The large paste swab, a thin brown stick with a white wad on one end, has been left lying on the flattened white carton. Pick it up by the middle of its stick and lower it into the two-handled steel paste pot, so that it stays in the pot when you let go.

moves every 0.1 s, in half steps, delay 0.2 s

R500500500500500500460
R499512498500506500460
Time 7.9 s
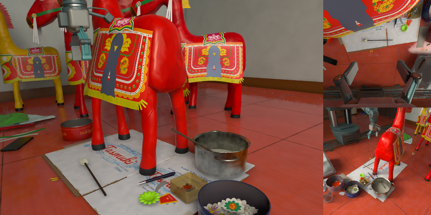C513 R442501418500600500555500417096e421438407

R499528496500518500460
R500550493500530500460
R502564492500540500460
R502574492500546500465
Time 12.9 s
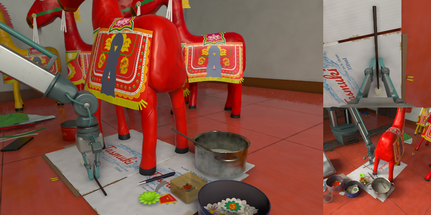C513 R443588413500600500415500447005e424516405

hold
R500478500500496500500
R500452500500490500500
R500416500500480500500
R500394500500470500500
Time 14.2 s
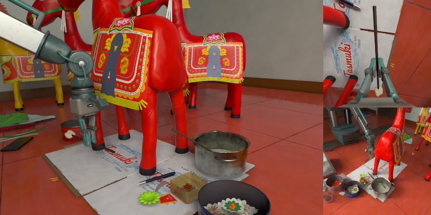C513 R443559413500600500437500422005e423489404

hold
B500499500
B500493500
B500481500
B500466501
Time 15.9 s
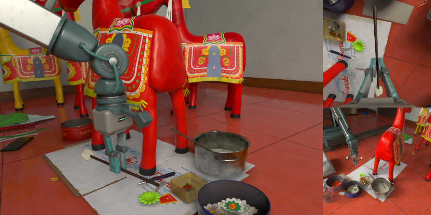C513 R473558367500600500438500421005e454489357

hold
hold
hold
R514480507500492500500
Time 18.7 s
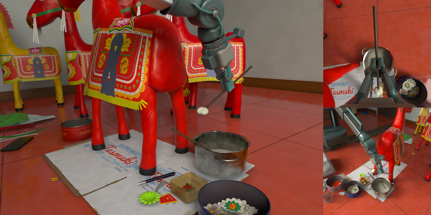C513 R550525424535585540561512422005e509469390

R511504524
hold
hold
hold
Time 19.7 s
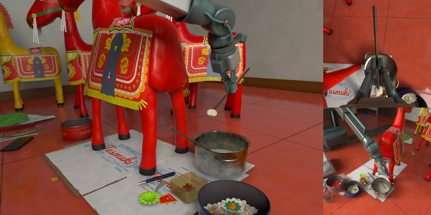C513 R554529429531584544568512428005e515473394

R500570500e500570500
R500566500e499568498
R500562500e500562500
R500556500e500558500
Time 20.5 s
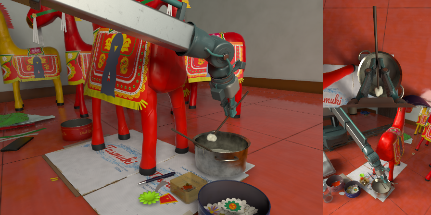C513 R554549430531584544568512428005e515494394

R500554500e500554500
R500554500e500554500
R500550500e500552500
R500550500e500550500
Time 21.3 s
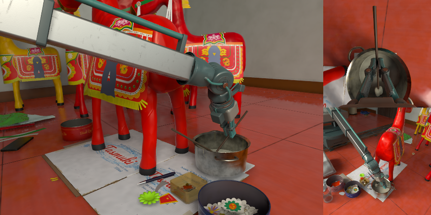C513 R554567430531584544568512428005e515511394

R500526500
hold
hold
R500502500
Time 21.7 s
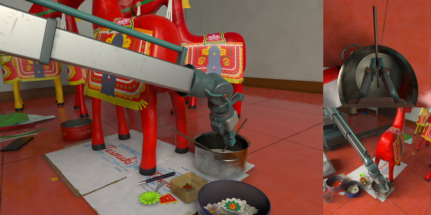C513 R554572429531584544568512428005e515516394

hold
hold
R500502500500500500518
hold
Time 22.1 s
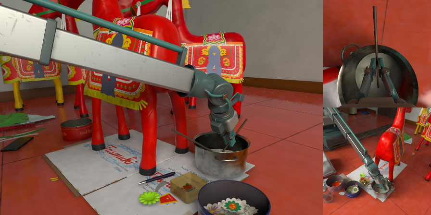C513 R554572429531584544568512428005e515516394

hold
hold
hold
hold
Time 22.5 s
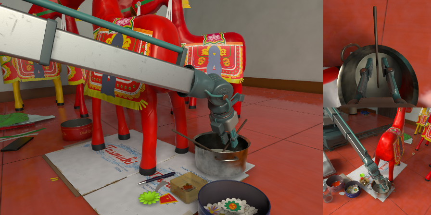C513 R554572429531584544568512428024e515516394

R500498500
R494484492
R489462483
R482432473
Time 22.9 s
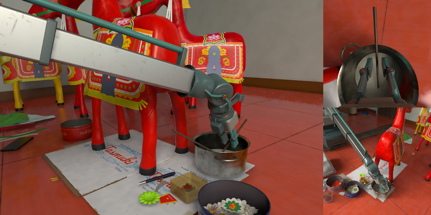C513 R553572429531584544568512428024e514516394

R477408470500500500540
R476392468500500500540
R478388471500500500540
R484398477500500500540
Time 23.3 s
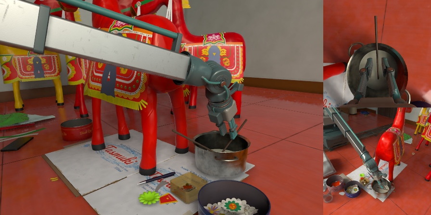C513 R551561425531584544568512428025e512508390

R489416483500500500540
R493446490500500500540
R497474495500500500531
hold
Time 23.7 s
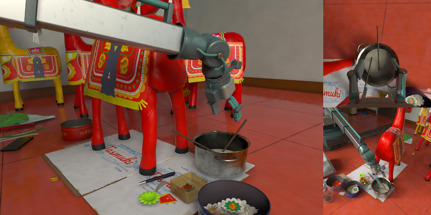C513 R548545422531584544568512428072e508493386

hold
hold
hold
hold
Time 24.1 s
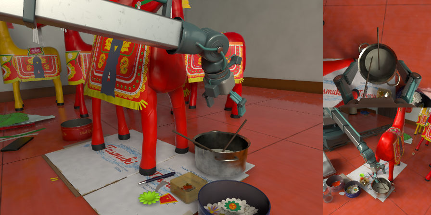C513 R548543421531584544568512428096e508490386

hold
hold
hold
hold
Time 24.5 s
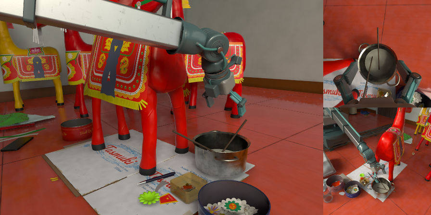C513 R548543421531584544568512428096e508490386

hold
hold
hold
hold
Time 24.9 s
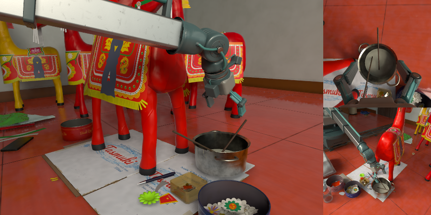C513 R548543421531584544568512428096e508490386

hold
hold
hold
hold
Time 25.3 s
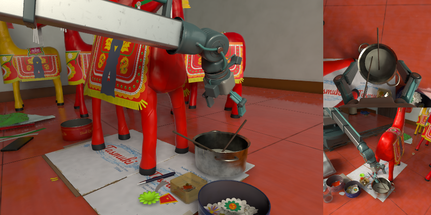C513 R548543421531584544568512428096e508490386

hold
hold
hold
hold
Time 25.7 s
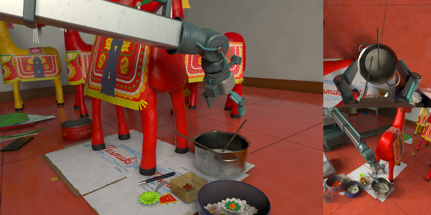C513 R548543421531584544568512428096e508490386

done
